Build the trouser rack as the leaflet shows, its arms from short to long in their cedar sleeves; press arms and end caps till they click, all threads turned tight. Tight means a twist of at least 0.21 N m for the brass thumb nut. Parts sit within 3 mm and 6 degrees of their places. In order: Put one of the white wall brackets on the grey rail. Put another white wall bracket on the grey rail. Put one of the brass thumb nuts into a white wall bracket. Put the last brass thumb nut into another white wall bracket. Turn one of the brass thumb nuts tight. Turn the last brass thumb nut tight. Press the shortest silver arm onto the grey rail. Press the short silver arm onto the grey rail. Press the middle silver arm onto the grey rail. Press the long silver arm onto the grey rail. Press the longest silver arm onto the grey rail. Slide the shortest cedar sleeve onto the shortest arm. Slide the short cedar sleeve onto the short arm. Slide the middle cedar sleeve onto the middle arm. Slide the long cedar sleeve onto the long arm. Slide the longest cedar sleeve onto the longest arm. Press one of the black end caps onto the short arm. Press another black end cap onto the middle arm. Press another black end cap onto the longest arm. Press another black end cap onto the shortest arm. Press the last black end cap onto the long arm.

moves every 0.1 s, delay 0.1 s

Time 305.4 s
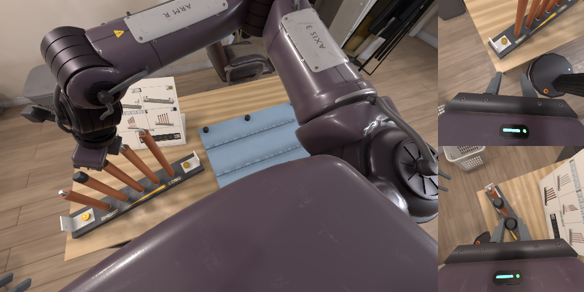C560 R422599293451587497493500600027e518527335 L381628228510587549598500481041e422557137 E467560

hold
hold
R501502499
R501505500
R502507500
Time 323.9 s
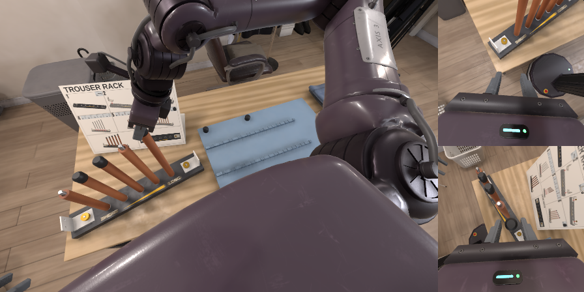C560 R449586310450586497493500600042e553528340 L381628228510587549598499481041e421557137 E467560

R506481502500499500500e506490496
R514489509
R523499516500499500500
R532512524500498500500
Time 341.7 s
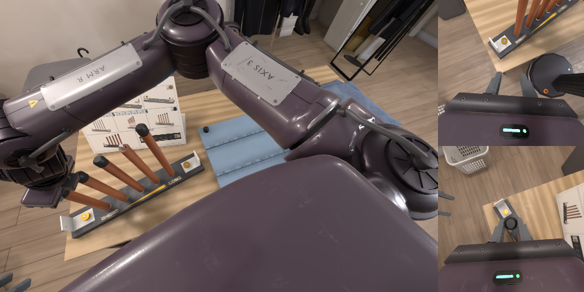C560 R395613276451587496493500600027e491535318 L382628228510587549598499481041e422558137 E467560

R502497500
R502498500500500500514
R502499500
hold
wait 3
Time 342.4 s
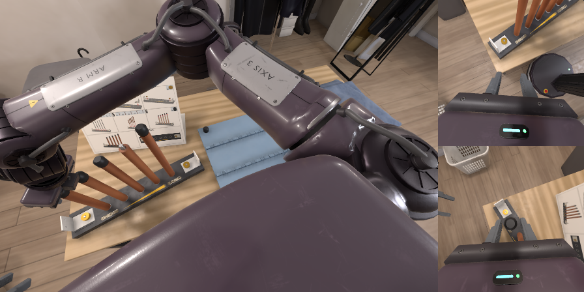C560 R395613277451587496493500600041e491536318 L382628228510587549598500481041e422557137 E467560

hold
hold
R502493500
R502485500
R503477503e503486499
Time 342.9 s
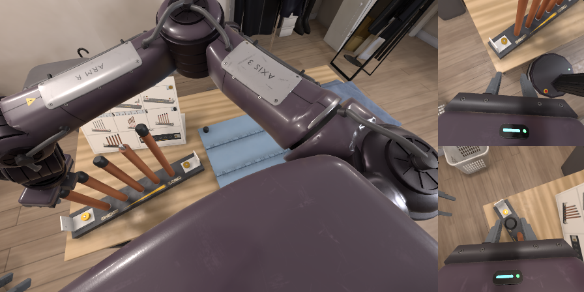C560 R395610277451587496493500600041e491534318 L381628228510587549598499481041e422557137 E467560

R504472508
R509469521
R515471534
R520476546500501501500
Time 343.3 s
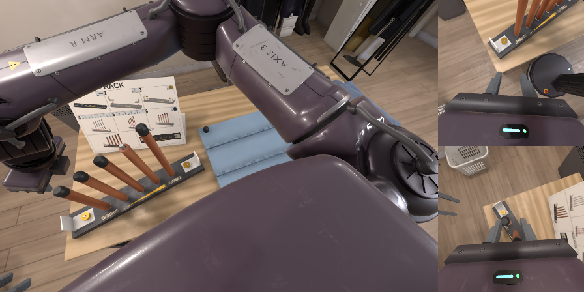C560 R398597286451587497493500600041e498527323 L382628228510587549598499481041e422557138 E467560

R525484552e535493523
R529493553e537496522
R532499552500502500500e538501521
R535506551500508500500e537506519
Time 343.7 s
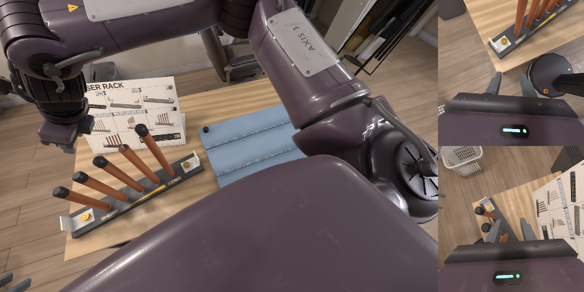C560 R409593309450587497495500600041e515526333 L381628228510587549598500481041e422557137 E467560

R537511550500514500500e536509516
R539515547500519499500e535509513
R541519545500522499500e532509510
R542522543500524500500e530510508
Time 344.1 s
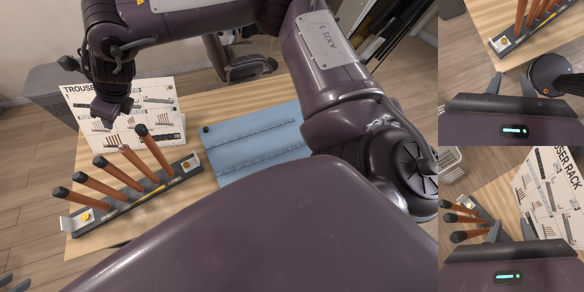C560 R423599328451587508517500598041e527529338 L381628228510587549598499481041e422557137 E467560

R543525541500526500500e529513507
R545527538501526500500e526513505
R546529535501526500500e524514504
R547530532500526500500e521515503
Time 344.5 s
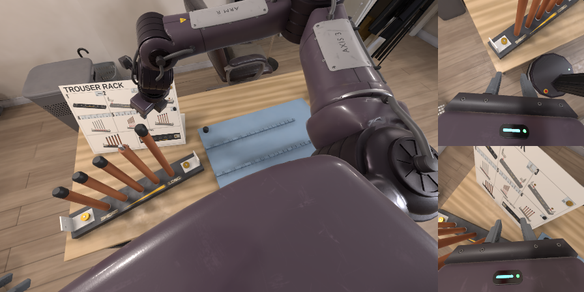C560 R442610346458587527554500584041e541534342 L381628228510587549598499481041e422557137 E467560

R548531529500525500500e522513501
R548533527500523500500e522514500
R547534525500520500500e523516499
R546536523500512500500e529517497
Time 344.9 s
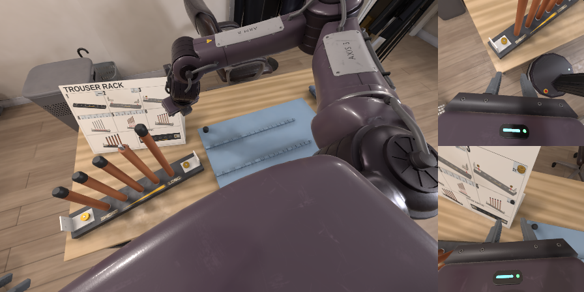C560 R462625360470587540581500559041e552540342 L381628228510587549598499481041e422558137 E467560

R543538520e533517495
R537541516e528516495
R529542511501499500500e518516495
R518539507e506514498
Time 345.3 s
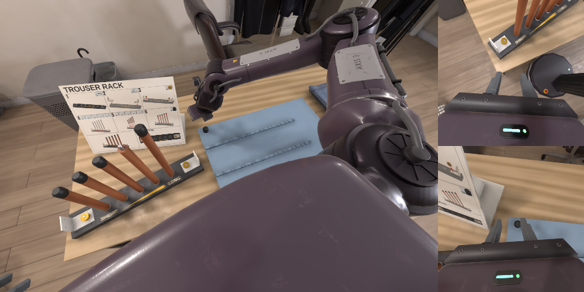C560 R479643368473587542585500553041e564548341 L381628228510587549598500481041e421558137 E467560

R509532503
R503521501
R502513500
R501505500
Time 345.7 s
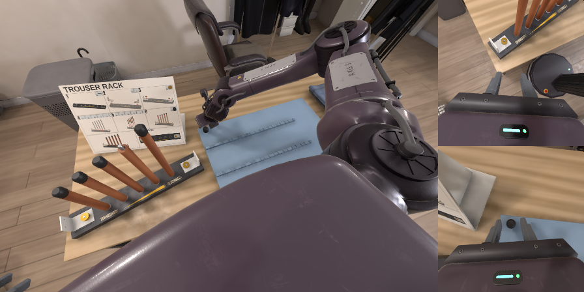C560 R482655370473587542584500554041e566553340 L381628228510587549598500481041e421557137 E467560

R501501499
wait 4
R500500500
hold
R500499499
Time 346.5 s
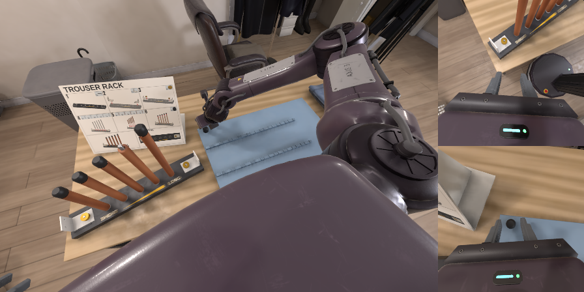C560 R482656370473587542584500554041e565554340 L381628228510587549598500481041e421557137 E467560

hold
hold
R501506500
R500514500
R500522500
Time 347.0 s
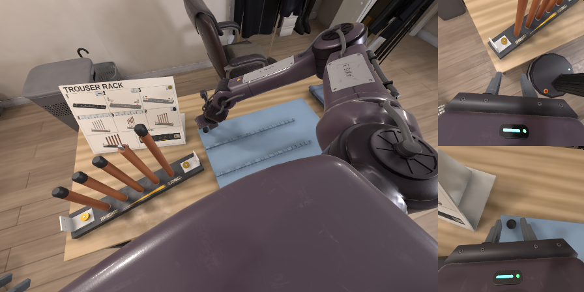C560 R482658370473587542584500554041e564555340 L381628228510587549598500481041e421557137 E467560

R501525499
R502521499e491508501
R501513500
R501506500
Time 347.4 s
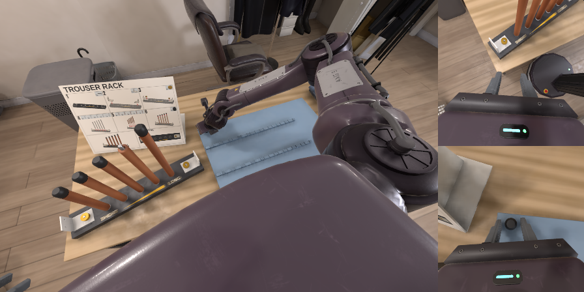C560 R482667370473587542584500554041e561559340 L381628228510587549598500481041e421557137 E467560

hold
hold
R501499499500500500460
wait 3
R501499500
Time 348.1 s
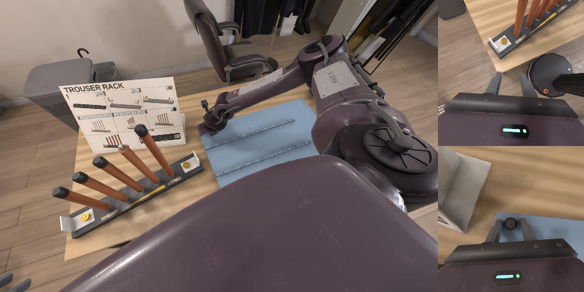C560 R482669370473587542584500554041e560560341 L381628228510587549598500481041e421557137 E467560

hold
hold
hold
hold
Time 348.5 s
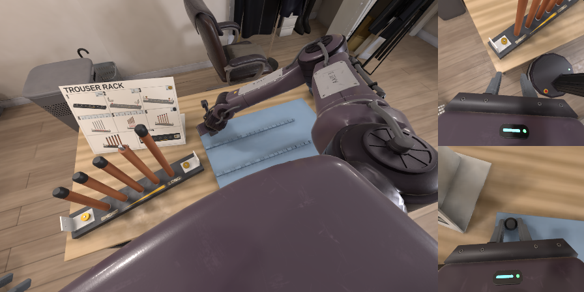C560 R482669370473587542584500554027e560560341 L381628228510587549598500481041e421557137 E467560

hold
R501493500
R500485500
R499474499
R498466496
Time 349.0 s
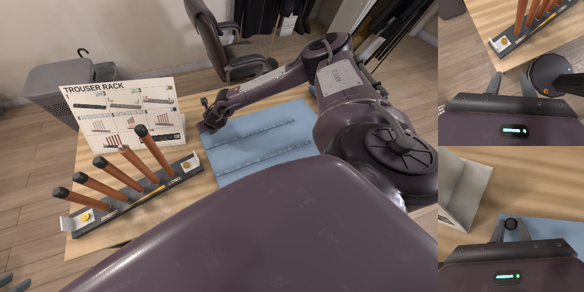C560 R482663370473587542584500554027e563557340 L381628227510587549598500481041e421557137 E467560

R490456491500497500500e505481501
R482450486500493500500e501478503
R475448481500489500500e496478503
R471449478500487500500e491479503
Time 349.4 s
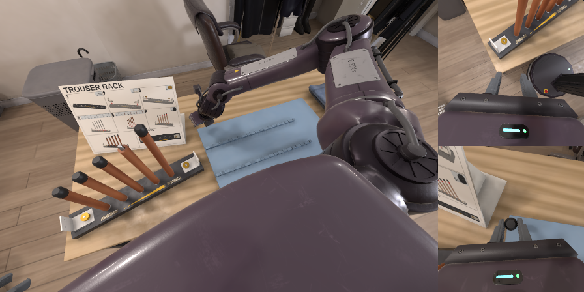C560 R476644365470586540580500560027e565550340 L381628227510587549598500481041e421557137 E467560

R468449476500485500500e487480503
R468450475499484500500e486479502
R468450474499483500500e485477501
R469450473500483500500
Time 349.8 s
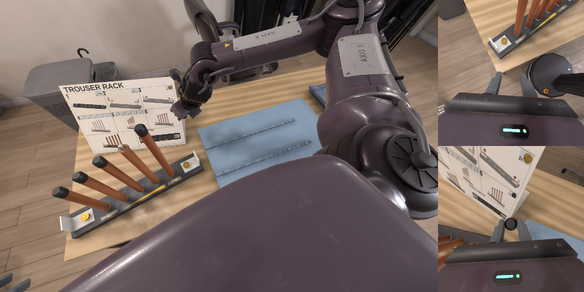C560 R460620353460586530561501579027e559538341 L381628228510587549598500481041e421557137 E467560

R471451470500482500500
R472451468500482500500
R474453466500481500500
R475455462500481500500e481477496
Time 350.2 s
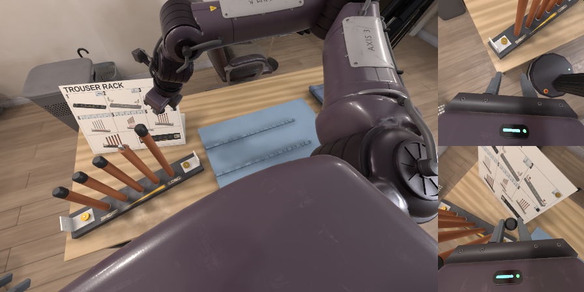C560 R449601341454586520541500591027e554532341 L381628228510587549598500481041e421557137 E467560

R477459457500480500500e480478495
R480463452500480500500e480480494
R483472449500480500500e480485495
R487482448500482500500e480489496
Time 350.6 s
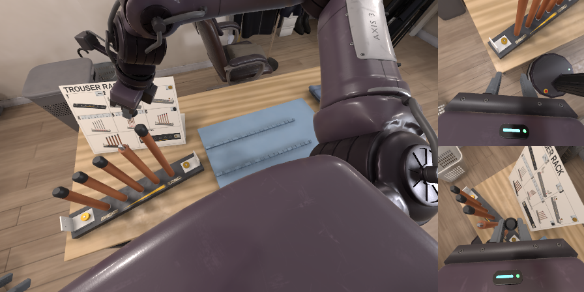C560 R439583321450587506511499599027e546522339 L381628228510587549598499481041e422557137 E467560

R492494455499487500500e482495497
R496503465499492500500e485499498
R498507478499496501500
R500507490
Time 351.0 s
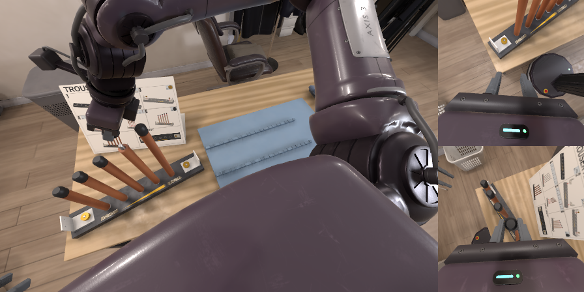C560 R436582303450587497493500600027e537519337 L381628228510587549598499481041e422557137 E467560

R502505497
hold
hold
hold
R501503499
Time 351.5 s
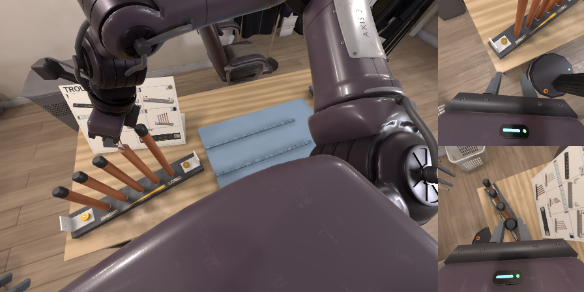C560 R436584302450587496493500600027e537520337 L381628228510587549598500481041e422557137 E467560

R501507500501500500500
R502509500
R502508500
R502508500
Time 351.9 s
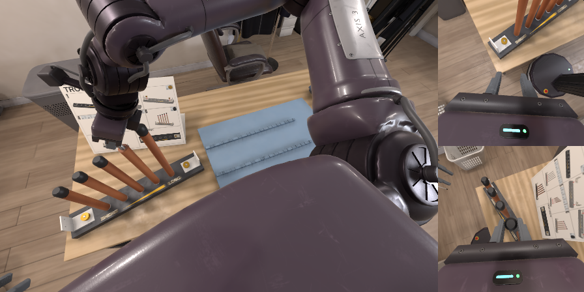C560 R436587302450587497493500600027e536521338 L381628228510587549598499481041e422557137 E467560

R502508500
R502507500
R502506500
R502505500
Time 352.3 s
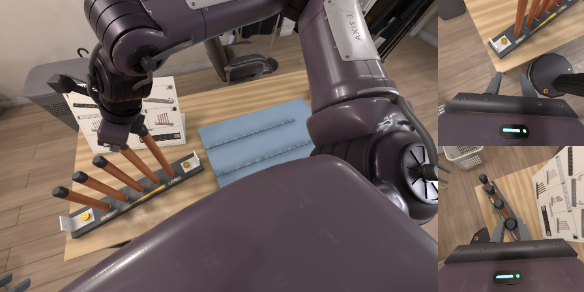C560 R436590302450587497493500600027e536523338 L381628228510587549598500481041e422557137 E467560

R501504499
R501502499
hold
hold
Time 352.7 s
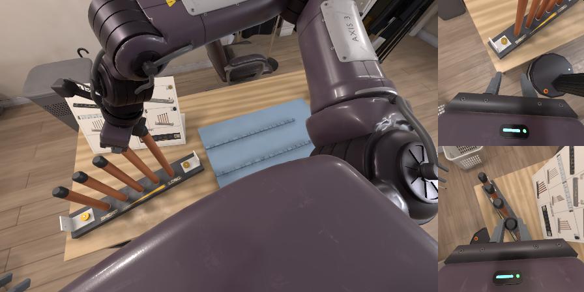C560 R436592302450587497493500600027e536524338 L381628228510587549598500481041e422557137 E467560

hold
hold
R502499500
R503499500
R503499500500499500500
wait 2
R502503500
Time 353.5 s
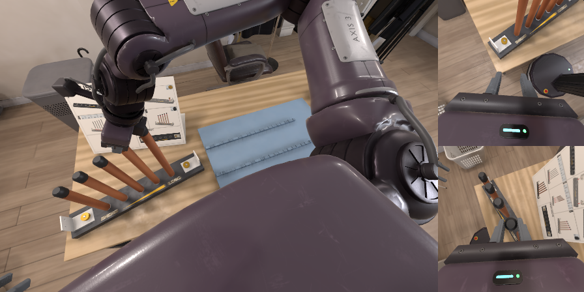C560 R436592302450587496493500600027e536524339 L381628228510587549598499481041e422557137 E467560

R502506500
R502507500
R502507500
R503509500
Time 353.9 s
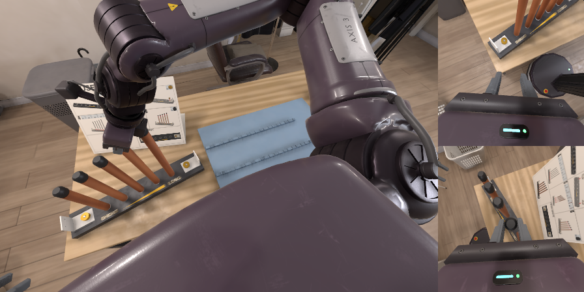C560 R436593302450586496492500600027e536525339 L381628228510587549598500481041e422557137 E467560

R503511500e496502500
R502511500e495499499
Re496501500
R503511500
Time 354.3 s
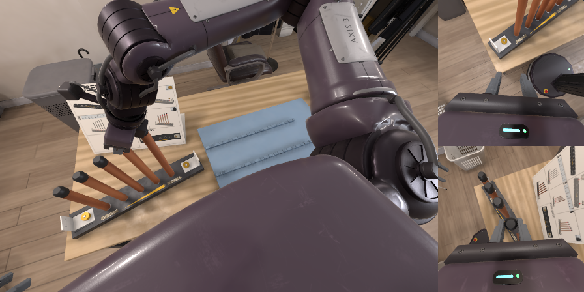C560 R435594302449586497493499600027e536525339 L381628228510587549598500481041e421558138 E467560

hold
R503510500
R503507500
R503503500
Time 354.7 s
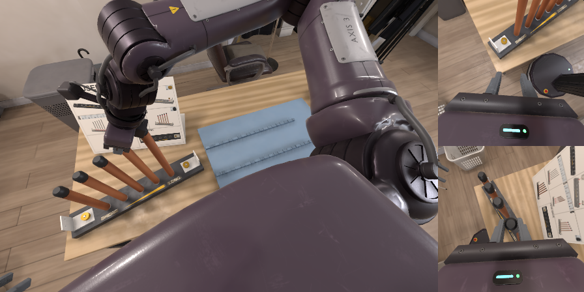C560 R435594302449586497493500600027e536525339 L381628228510587549598500481041e421557138 E467560

R503500500
R503496500
hold
hold
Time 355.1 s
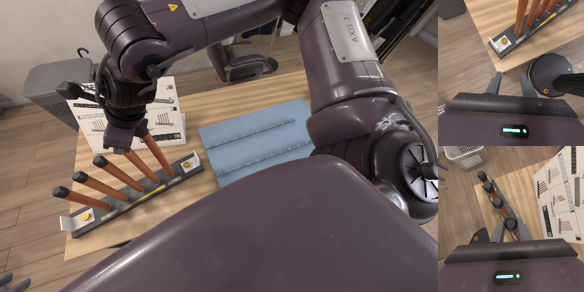C560 R436594302450587496492500600027e536524339 L381628228510587549598499481041e422557137 E467560

hold
hold
R503497500
R503498500500500500514
R503499500
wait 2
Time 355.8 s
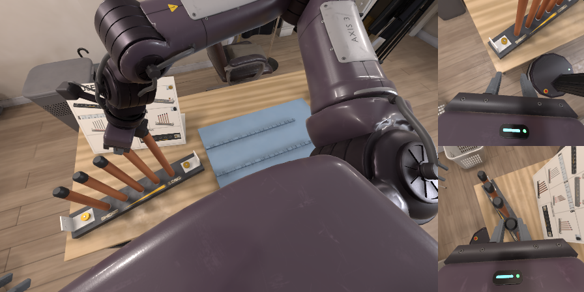C560 R436594302450587496492500600027e536525339 L381628228510587549598499481041e422557137 E467560

hold
hold
hold
R501499499
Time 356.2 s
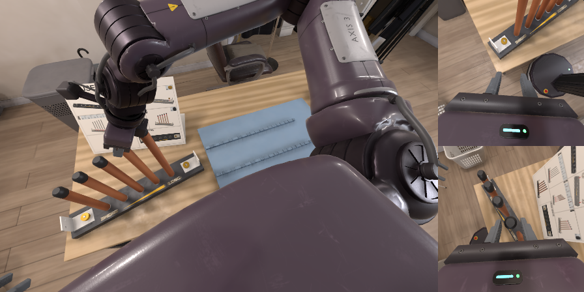C560 R436594302450587496493500600041e536524339 L381628228510587549598500481041e422557137 E467560

hold
hold
hold
R501493500
R501486499
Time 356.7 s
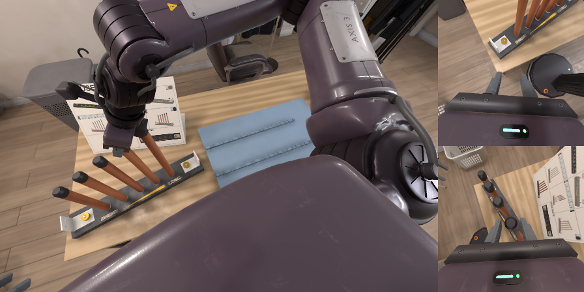C560 R436594302450587496492500600041e536524339 L381628228510587549598500481041e422557137 E467560

R503481498
R505479494
R511478483500501500500
R517479471e501483493
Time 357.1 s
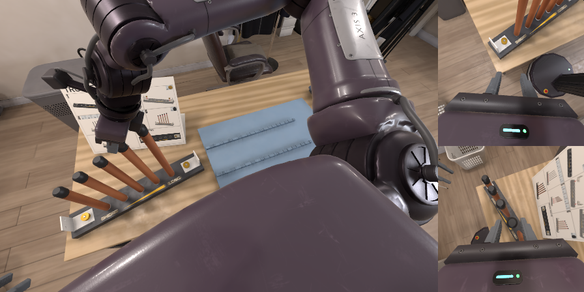C560 R437586301450587496493500600041e537521338 L381628228510587549598499481041e422557137 E467560

R522482462501501500500
R523485457
R522488462
R520491472499499500500
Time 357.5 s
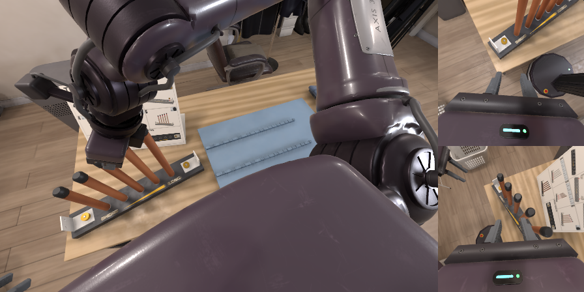C560 R445578286450587498494499600041e536514334 L381628228510587549598500481041e422557137 E467560

R515494482
R510496490e502494497
hold
hold
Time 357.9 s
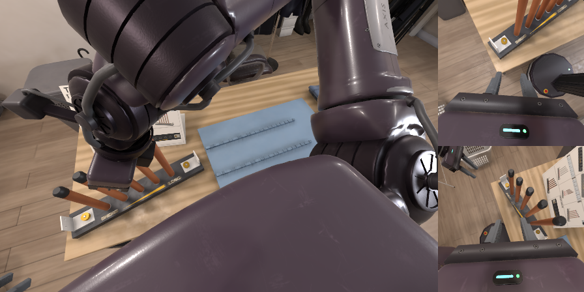C560 R451575277450587497493500600041e537511333 L381628228510587549598499481041e421557137 E467560

R501500499
hold
hold
hold
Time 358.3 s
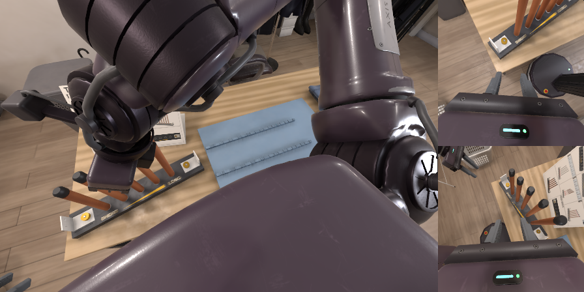C560 R452575277450587497493500600041e537510333 L381628228510587549598499481041e421557137 E467560

hold
hold
hold
hold
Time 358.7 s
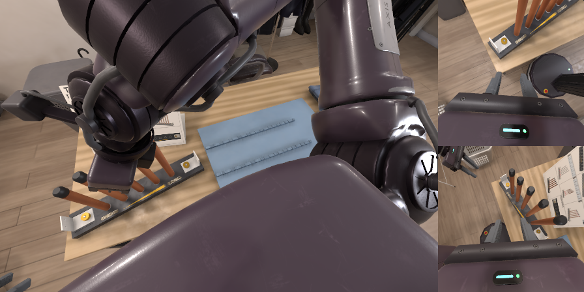C560 R452575277450587497493500600041e537510333 L381628228510587549598500481041e421557137 E467560

hold
hold
hold
hold
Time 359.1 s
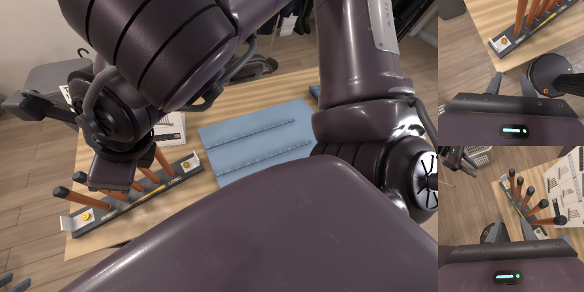C560 R452575277450587497493500600041e537510333 L381628228510587549598500481041e421557137 E467560

done
